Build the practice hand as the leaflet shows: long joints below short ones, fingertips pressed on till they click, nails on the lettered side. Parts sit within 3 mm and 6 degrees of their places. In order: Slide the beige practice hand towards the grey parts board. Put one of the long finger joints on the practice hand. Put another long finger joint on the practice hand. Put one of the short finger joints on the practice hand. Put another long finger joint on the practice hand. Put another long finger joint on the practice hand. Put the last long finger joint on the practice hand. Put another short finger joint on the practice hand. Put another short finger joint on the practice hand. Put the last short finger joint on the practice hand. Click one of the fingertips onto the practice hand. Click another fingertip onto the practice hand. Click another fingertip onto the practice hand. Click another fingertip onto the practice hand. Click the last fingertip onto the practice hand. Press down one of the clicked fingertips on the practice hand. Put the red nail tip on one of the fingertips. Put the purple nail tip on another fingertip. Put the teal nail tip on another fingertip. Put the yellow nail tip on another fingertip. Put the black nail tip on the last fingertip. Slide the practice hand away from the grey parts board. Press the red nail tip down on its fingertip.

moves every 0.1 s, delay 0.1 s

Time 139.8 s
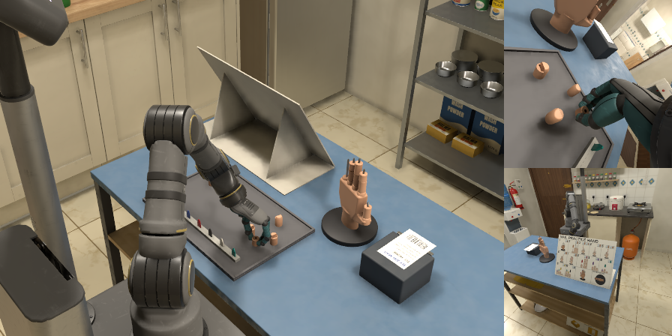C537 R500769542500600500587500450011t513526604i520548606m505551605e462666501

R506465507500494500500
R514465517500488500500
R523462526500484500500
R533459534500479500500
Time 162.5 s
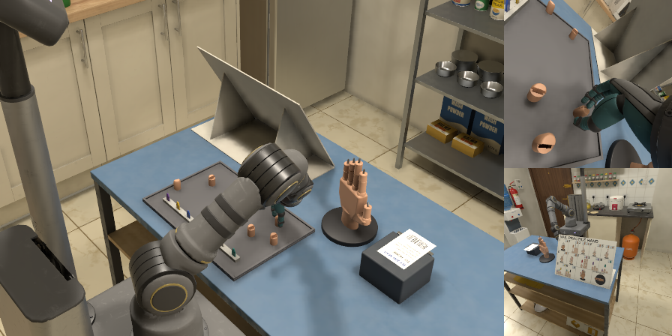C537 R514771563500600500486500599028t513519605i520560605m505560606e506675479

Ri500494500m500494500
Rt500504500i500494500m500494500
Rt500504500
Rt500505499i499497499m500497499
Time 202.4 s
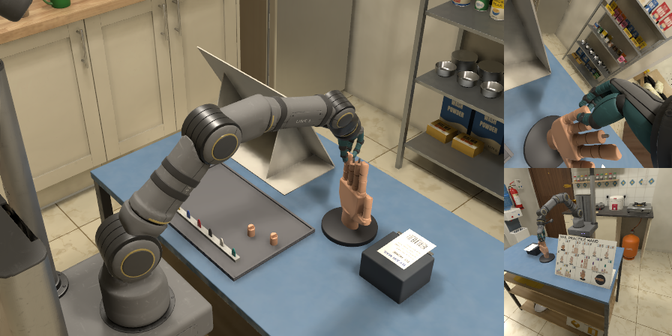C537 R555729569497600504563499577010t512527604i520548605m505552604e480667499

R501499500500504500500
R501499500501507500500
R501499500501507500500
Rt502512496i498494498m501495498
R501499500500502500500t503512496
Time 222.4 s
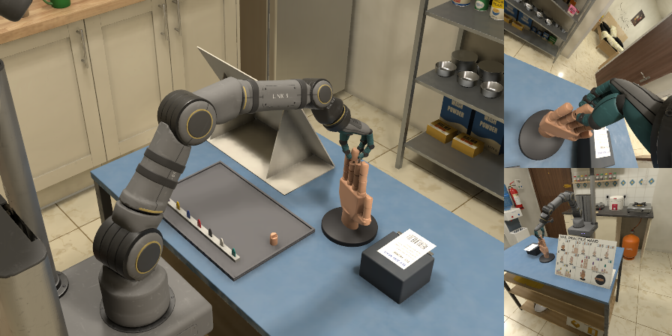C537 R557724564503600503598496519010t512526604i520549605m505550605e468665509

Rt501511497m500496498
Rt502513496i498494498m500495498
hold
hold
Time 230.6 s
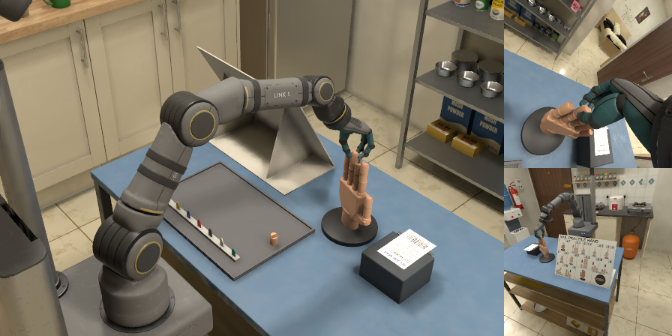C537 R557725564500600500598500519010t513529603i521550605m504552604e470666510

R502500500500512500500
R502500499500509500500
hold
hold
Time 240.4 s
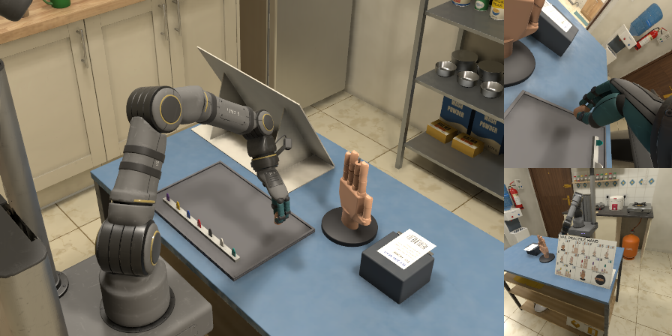C537 R514754546500600500539500408010t513529604i521551606m505552605e452669523

R525462506500475500500m500490495
R526462506500474500500t502520492i498488495
R527463507500474499500i498488496
R528464507500474499500
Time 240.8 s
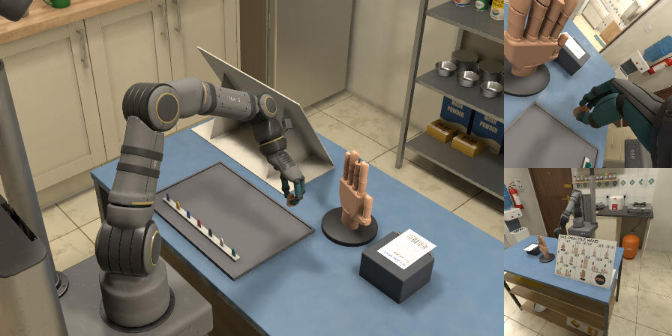C537 R521742548499600500563501422010t513528604i521551605m506552605e451664517

R529464507500474499500
R531465507500474500500
R531466507500474500500t502519493i497489496m499491496
R532467508500474500500t502518493
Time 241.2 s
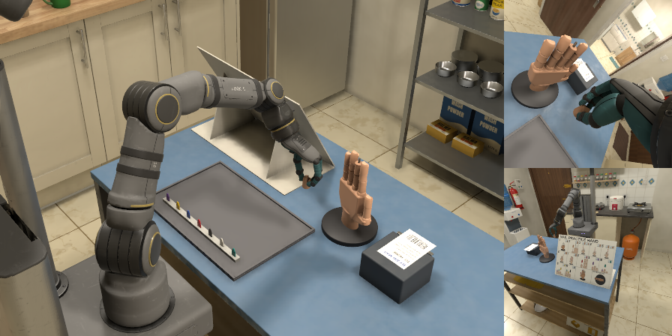C537 R530731551499600500582501443010t513528604i521551606m506552605e453661512

R533468508500474499500
R534469509500474499500
R535470509500474499500
R536472509500474500500
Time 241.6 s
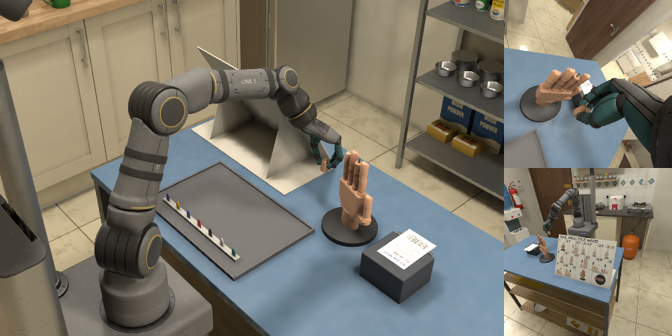C537 R540721554500600500595500468010t513528604i521551606m505552605e456659509

R537475509500475500500
R537478509500476500500
R534484508501478499500
R530490507501481499500
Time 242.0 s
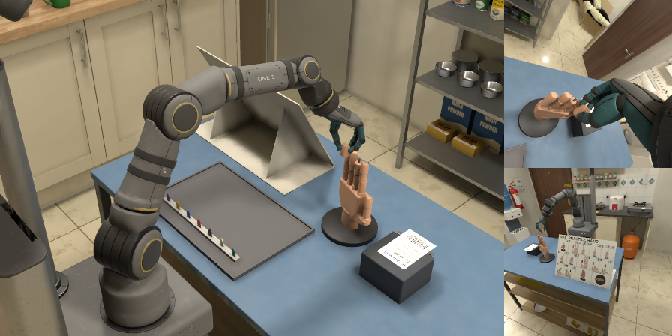C537 R551713557499600499600501495010t513528604i521551606m505552605e462661508

R523496505501485499500
R518502504501489500500
R511506502500493500500
R506508501500495500500
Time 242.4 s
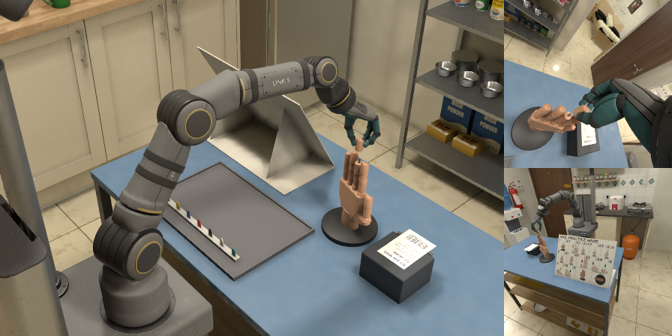C537 R559712559500600500599500511010t513528604i521551606m505552605e468664508

hold
hold
hold
R500501499
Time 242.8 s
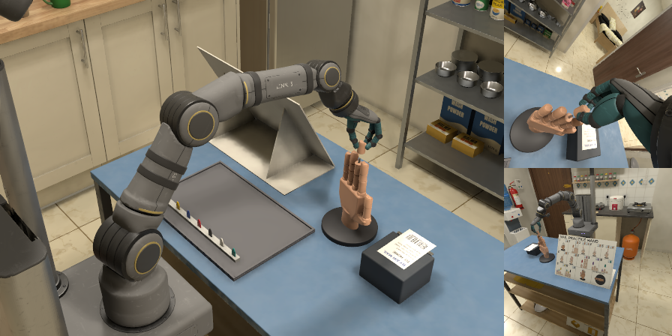C537 R560714559500600500599500514010t513528604i521551606m505552605e470665508

hold
hold
Rt502519493i497488496m500490496
hold
hold
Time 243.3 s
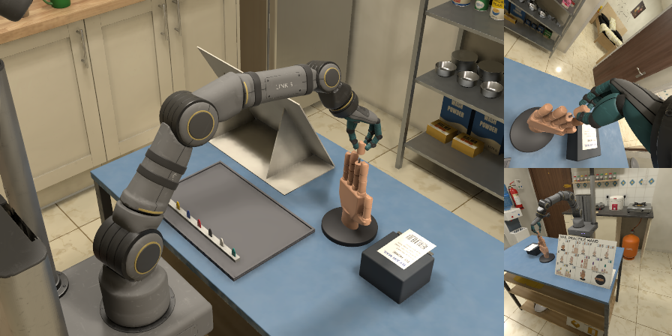C537 R560714559500600500599500514010t513528604i521551606m505552605e469664508

R500503499502500499500
R500506498504501498500t502518493m499492496
R500508498
R500508498t502517494i498489496
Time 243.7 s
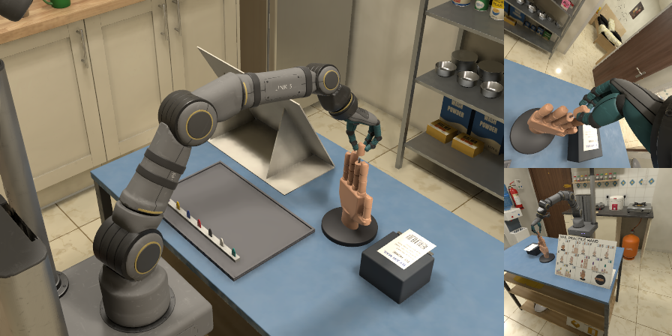C537 R560715559501600502599498514011t513528604i520551606m505551605e469664507

R500508499501500500500
R500507499t502518493
R500506499
R500506500
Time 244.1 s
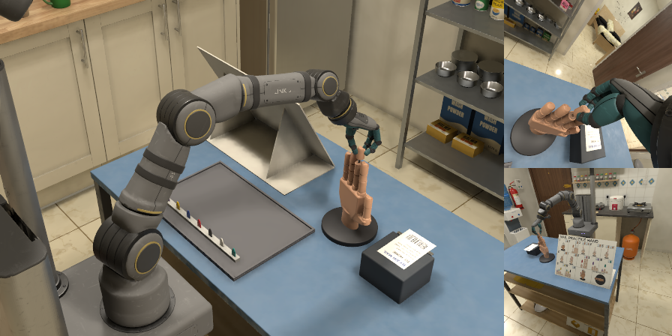C537 R559718558502600503599498514010t513528604i521551606m504551605e468663507

Rt502519493i497488495m500491496
hold
Rt502520492
R501501499
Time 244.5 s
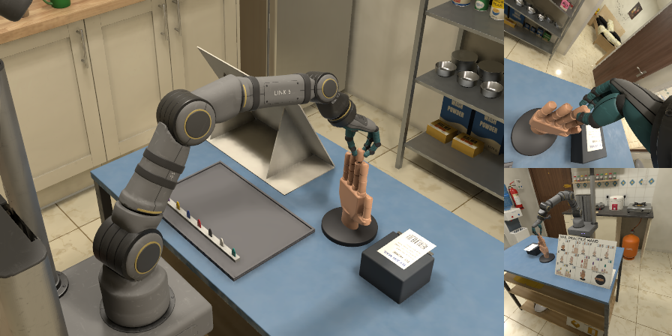C537 R559719559502600503599498514010t513528604i520551605m504551605e468663507

Rt503522491i498487495m500490495
hold
hold
R501503499
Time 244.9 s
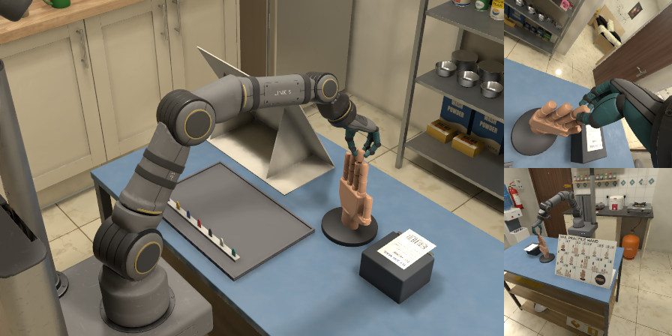C537 R559719558502600503599498514010t513528604i521550605m505551605e468663507

R501506500
R501509500
R501511500
R501512500
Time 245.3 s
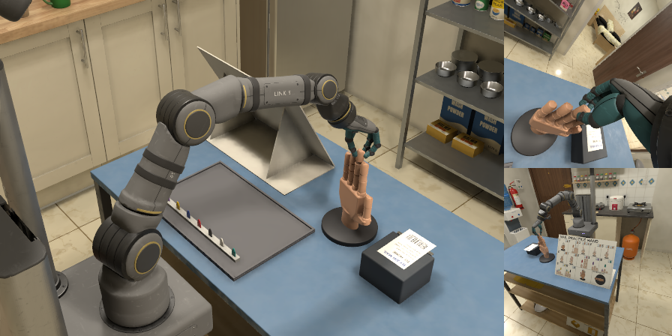C537 R559719558502600504599498514010t513528604i521550605m505551605e468663507

R501513500
hold
Rt502522491i496486495
R501506499t502523490i496486494
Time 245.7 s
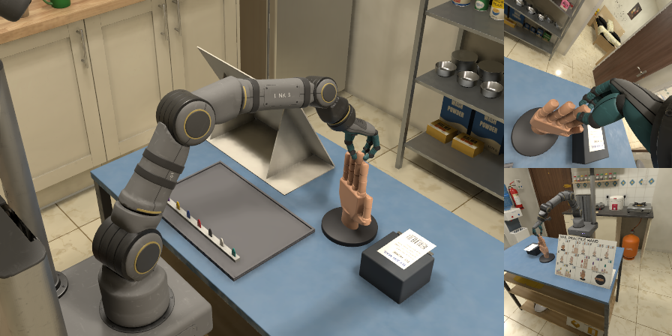C537 R559721558502600504599497514010t513528604i521550605m505551604e468664508

R501504499t502524490m500489495
R501502499t503524490
R501500499
hold
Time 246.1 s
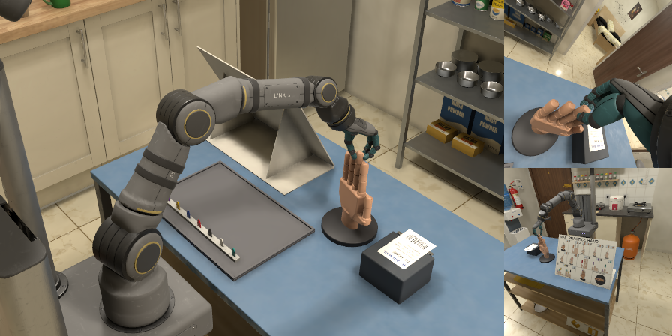C537 R559721559502600503599498514010t513528604i519551605m505551605e468664508

R501500499
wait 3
R501499499500497500500
R501499499500494500500
R501498499
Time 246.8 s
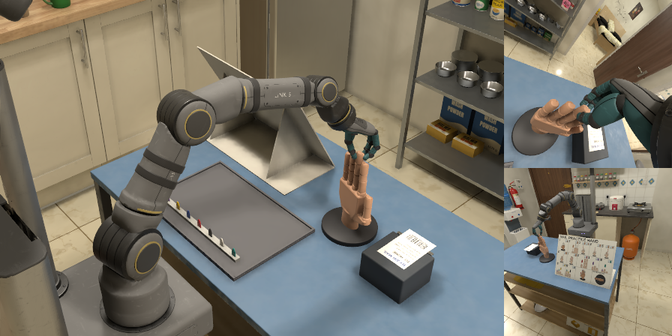C537 R559721559501600503599498515010t513528604i519551605m505551605e468664507

hold
hold
Rt501524490m500490495
hold
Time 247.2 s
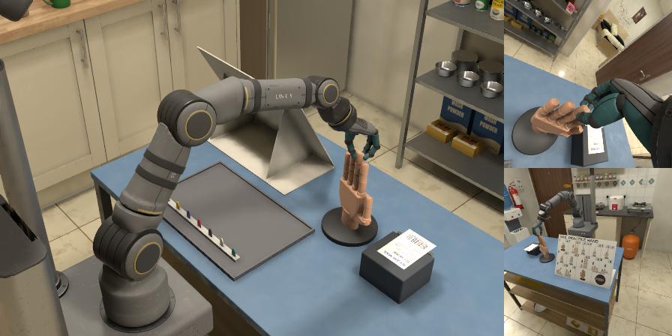C537 R559721558501600503598498519010t513528604i519551605m505551605e469663506

hold
R501499499500498500500
R501499499500496500500
Rt501523490i499486494
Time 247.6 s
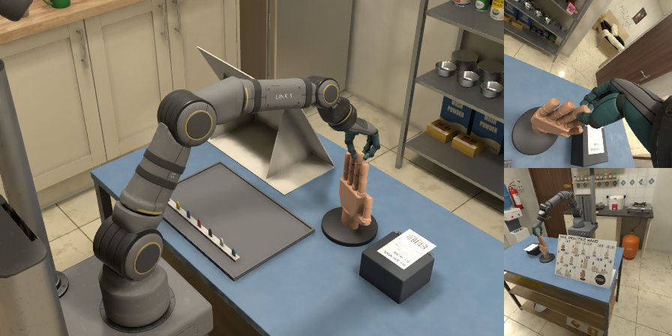C537 R559721558501600503598498520010t513528604i519551605m505551605e469663506

R501499499500497499500
hold
hold
hold
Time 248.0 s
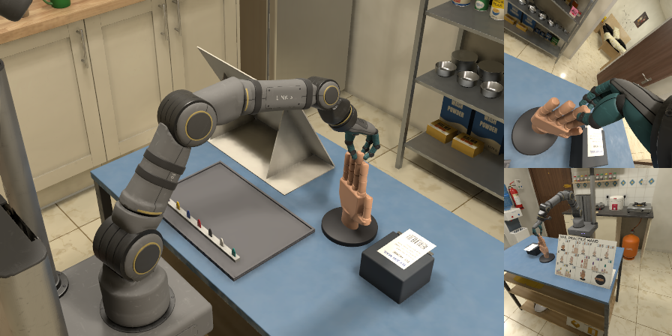C537 R559721558502600503597498523010t512528604i521550605m505551605e469663506

hold
Rt501512496i498494498m500495498
Rt501500500i500500501m500499500
Rt500499500i500501500m500501500
Rt500499500i500501500m500502500
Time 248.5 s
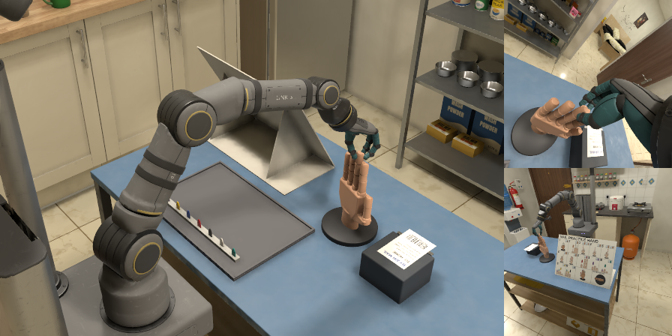C537 R559721558502600503597497523012t512527604i521551605m505551605e469663505

Rt500499499i500502499m500503499
Rt500498500i500503500m500503500
Rt500493500i500508500m500507500
Ri499507500
Rt500496500
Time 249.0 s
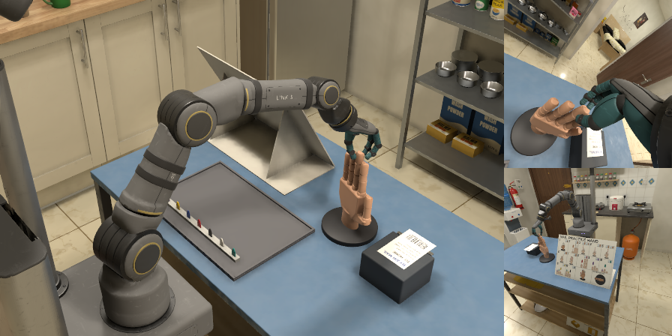C537 R559721558502600503597497523020t512523604i521555605m505556605e469663505

hold
R501498500
R501493500
R501487499m501500500
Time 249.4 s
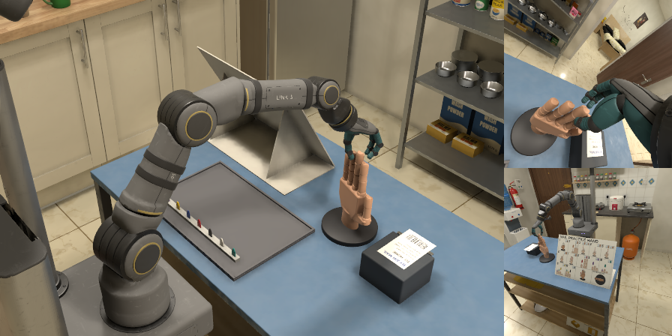C537 R559720558502600503597497523028t512519604i520560605m505560605e469663505

R502481498500501501500
R507479493500502501500
R514481486499505501500
R523485477499507501500
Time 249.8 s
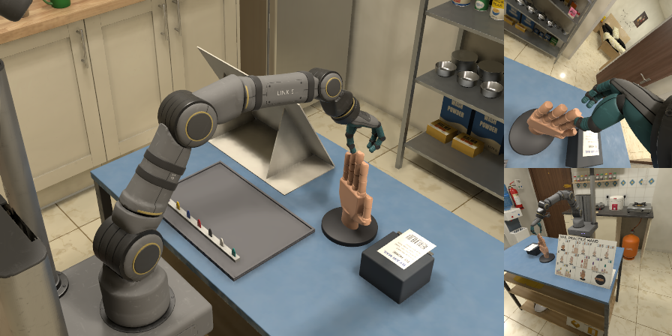C537 R561715557501600503598498522028t512519604i520560605m506560605e469663505

R531487469498509501500
R535490466498510501500
R533492467498510501500
R527494473499508500500
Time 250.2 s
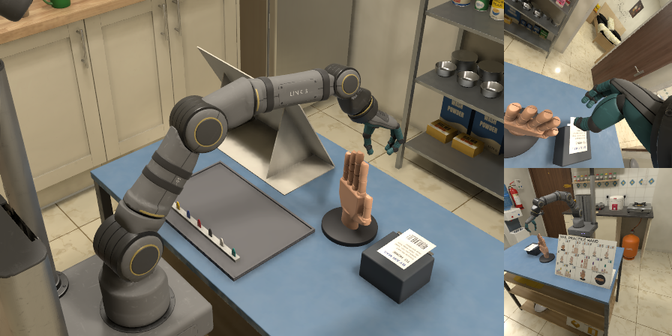C537 R570711548500600501599500512028t512519604i520560605m506560605e474665505

R519496481499506500500
R512498488
R507499493
R503499497
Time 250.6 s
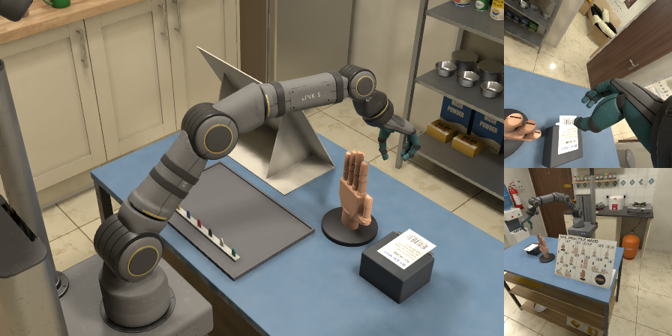C537 R576710542500600500600500506028t512519604i520560605m506560605e479669504

hold
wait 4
R498500502500499500500
R495500505500497500500
R489501511500493500500
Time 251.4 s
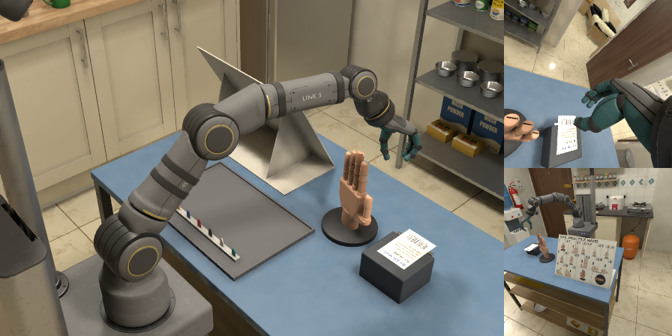C537 R576710542500600500600500506028t512519604i520560605m506560605e479669504

R483502517500489500500
R476503524500485500500
R472505529500481500500
R470506531500480500500
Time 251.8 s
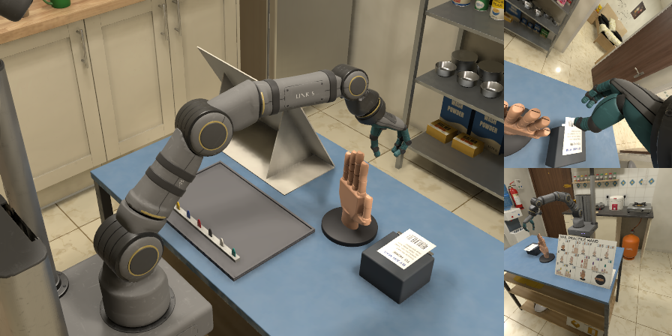C537 R570711548500600500598500518028t512519604i520560605m506560605e476667504

R471507529500481500500
R476508524500484501500
R482510518500488501500
R490515511500492500500
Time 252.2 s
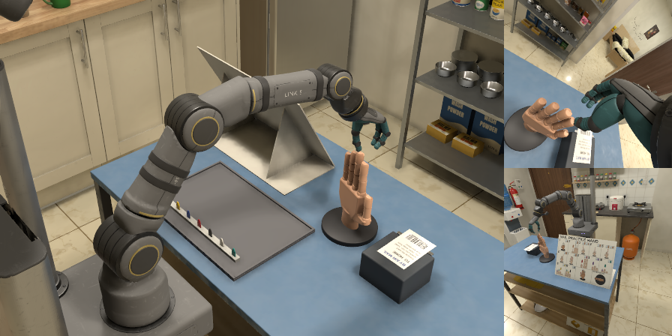C537 R562713557500600500593500537028t512519604i520560605m506560605e472663503

R495520505
R498520502
R499517500
hold
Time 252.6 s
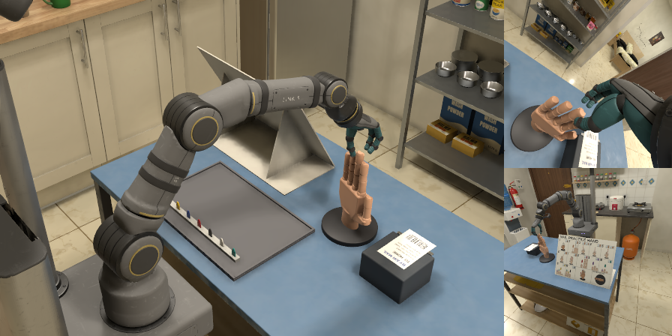C537 R560719559500600500591500542028t512519604i520560605m506560605e472663503

hold
hold
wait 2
Rt500505500i500495500m500495500
Ri500490500m500490500
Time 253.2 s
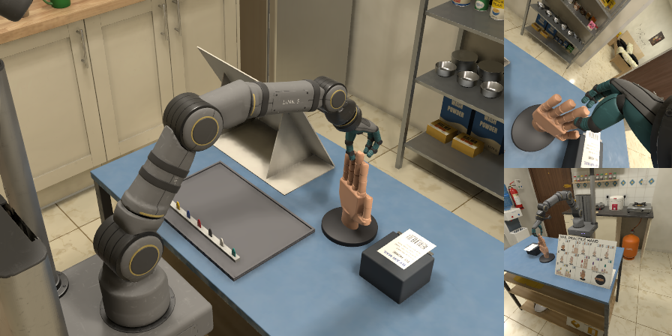C537 R560721559500600500591500542028t512519604i520560605m506560605e472663503

R501500500i500493500m500495500
Rt500504500i500495500m500495500
Rt500504500i500498500m500497500
Rt500499500i499500500m499500500
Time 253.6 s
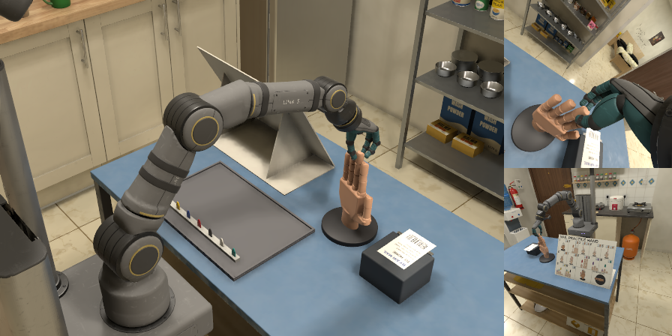C537 R560721559500600500591500542016t512524605i520552605m506552605e472663503

Rt501508498i499497499m499497498
Rt502517494i499492497m499493496
Rt503523491i499489496m500490495
Rt501515495i499494498m500493498
R501499500500501500500i498493498m500492498
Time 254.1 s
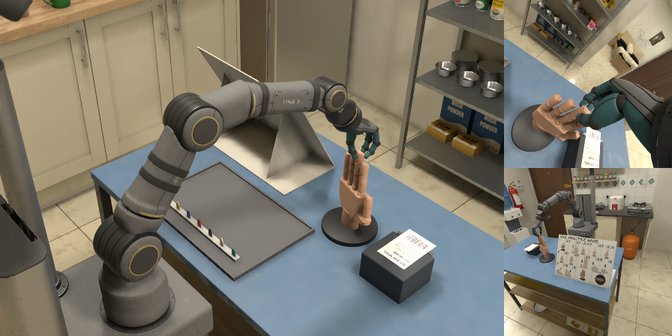C537 R560721559500600500591500542011t513527604i520549605m505551604e472663503

R501499500500504500500
R500500500500506500500
R500500499500509500500m499492496
R500500499501509500500
